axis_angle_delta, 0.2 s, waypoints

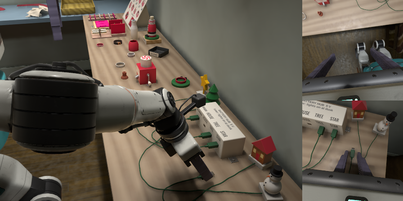R 607 -209 30, 50 3 -87, 6 -100 0, 32. L 282 230 299, 0 0 -100, 0 -100 0, 128. Base. Camera 338 -700 568, 22 83 -51, 97 -26 0

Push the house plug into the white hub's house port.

right position: 0.4 0.0 -1.2; rotation: 0.62 -0.77 -0.16 0.1
left position: 0.1 0.0 0.0
base: 0.1 0.0 0.0
